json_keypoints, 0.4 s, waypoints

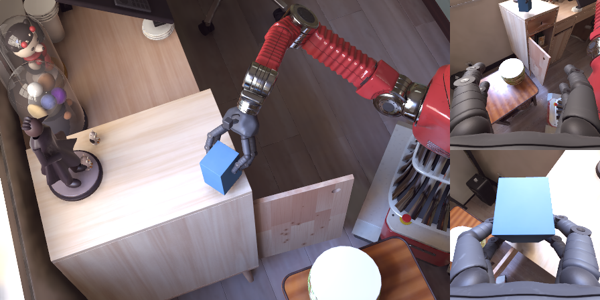R 578 -566 996, 69 -13 -71, -18 -98 0, 63, tips 18 -40 146, 18 39 146, -18 38 146, -18 -40 146. L 442 94 1031, 24 -85 -48, -97 -21 -12, 126, tips 18 74 147, 18 -74 147, -18 -74 147, -18 74 147. Camera 1232 -125 2511, -39 -26 -88, -43 90 -7
{"right": {"points": [494.3, -550.2, 1081.3, 585.3, -524.9, 996.5, 570.1, -606.3, 996.3], "thumb": [18.4, -40.2, 146.4], "index": [18.4, 38.5, 146.2], "middle": [-18.4, 38.1, 146.4], "ring": [-18.4, -40.5, 146.3]}, "left": {"points": [413.3, 195.4, 1087.9, 370.9, 78.6, 1022.3, 512.8, 108.9, 1039.2], "thumb": [18.4, 74.0, 146.6], "index": [18.4, -74.1, 146.5], "middle": [-18.4, -74.1, 146.5], "ring": [-18.4, 74.1, 146.5]}}

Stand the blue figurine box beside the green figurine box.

{"right": {"points": [378.8, -494.5, 1075.1, 461.7, -495.9, 982.0, 432.5, -557.4, 981.7], "thumb": [18.4, -23.7, 143.7], "index": [18.4, 14.3, 141.2], "middle": [-18.4, 13.0, 140.4], "ring": [-18.4, -15.0, 141.6]}, "left": {"points": [413.3, 195.5, 1087.8, 370.9, 78.8, 1022.2, 512.8, 109.2, 1039.1]}}
